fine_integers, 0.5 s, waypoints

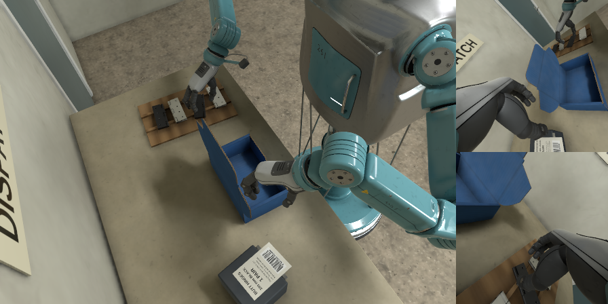R 450 -207 79, 10 -2 -99, 97 21 9, 51, tips 15 14 124, 21 79 126, 4 80 125. L 474 246 227, 13 3 -99, -65 76 -6, 53, tips 15 -13 124, 21 -80 126, 4 -81 125. Base. Camera 654 541 902, -19 -54 -82, -89 45 -9
45024,-20691,7927,19190,23728,769,5068,1488,1396,12445,2069,7945,12570,414,7984,12543,47428,24615,22749,-10421,28190,-274,5256,1508,-1297,12448,2097,-8018,12559,427,-8087,12540,0,0,0

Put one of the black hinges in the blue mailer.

45330,-24743,6092,23642,19667,671,5106,1494,1380,12445,2065,7957,12568,419,8023,12538,47456,24545,22727,-10518,28113,-287,5282,1524,-1244,12447,2102,-7939,12558,425,-8065,12535,48,28,4
